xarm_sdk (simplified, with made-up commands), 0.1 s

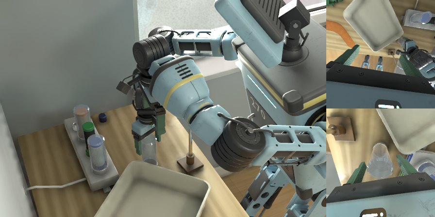R 429 -205 120, 1 0 -100, 89 46 1, 84. L 468 0 426, 0 0 -100, 0 -100 0, 110. Base. Camera 729 874 1201, -24 -73 -63, -95 32 -1
right.set_servo_cartesian([428.7, -204.9, 119.5, 179.7, 0.4, 117.2])
right.set_gripper_position(646)
left.set_servo_cartesian([467.7, -0.4, 426.3, 179.9, 0.0, 0.1])
left.set_gripper_position(850)
base.move(0.0, 0.0, 0.0)

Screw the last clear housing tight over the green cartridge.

right.set_servo_cartesian([428.6, -205.8, 120.4, 179.7, 0.4, 117.2])
right.set_gripper_position(360)
left.set_servo_cartesian([467.7, -0.4, 426.1, 179.9, 0.0, 0.1])
